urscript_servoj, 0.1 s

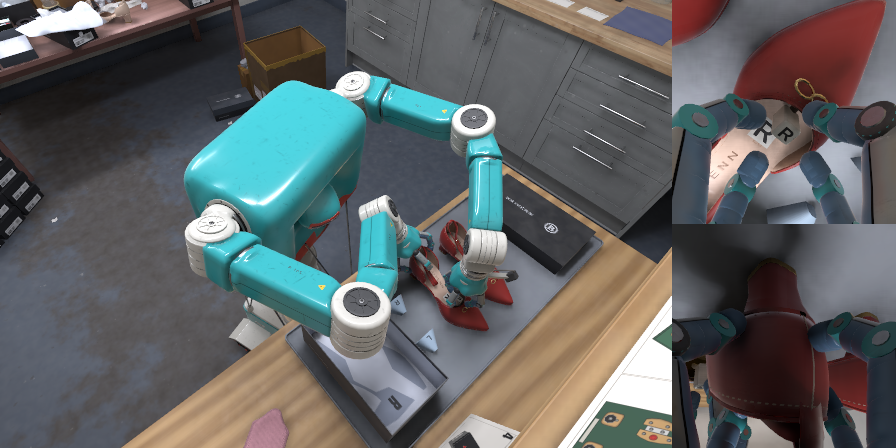R joints 98 25 -87 121 54 -75 59, 375 48 80, 48 28 -83, 29 84 45, 59, tips 0 -37 123, 27 0 121, 0 36 123, -32 0 123. L joints 98 22 -87 73 -81 79 51, 501 10 68, 2 1 -100, 95 -31 2, 34, tips 0 24 123, 23 0 123, 0 -23 123, -23 0 123. Torso joints 368. Base. Camera 463 -510 925, -31 51 -80, 86 52 0
servoj([1.7037, 0.4305, -1.5185, 2.1107, 0.9338, -1.3145, 1.0286]) # right
rq_move(135) # right
set_thumb([0.000, -0.037, 0.123]) # right
set_index([0.027, 0.000, 0.121]) # right
set_middle([0.000, 0.036, 0.123]) # right
set_ring([-0.032, 0.000, 0.123]) # right
servoj([1.7181, 0.3916, -1.5235, 1.2731, -1.4168, 1.3725, 0.8844]) # left
rq_move(187) # left
set_thumb([0.000, 0.024, 0.123]) # left
set_index([0.023, 0.000, 0.123]) # left
set_middle([0.000, -0.023, 0.123]) # left
set_ring([-0.023, 0.000, 0.123]) # left
set_torso([0.368])
set_base([0.000, 0.000, 0.0000])

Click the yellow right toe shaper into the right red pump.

servoj([1.7027, 0.4091, -1.5105, 2.0986, 0.9396, -1.3117, 1.0334]) # right
rq_move(165) # right
set_thumb([0.000, -0.020, 0.117]) # right
set_index([0.008, 0.000, 0.112]) # right
set_middle([0.002, 0.007, 0.112]) # right
set_ring([0.000, 0.000, 0.109]) # right
servoj([1.7564, 0.4673, -1.4871, 1.3430, -1.4035, 1.3817, 0.8676]) # left
rq_move(151) # left
set_thumb([0.000, 0.036, 0.123]) # left
set_index([0.036, 0.000, 0.123]) # left
set_middle([0.000, -0.036, 0.123]) # left
set_ring([-0.036, 0.000, 0.123]) # left
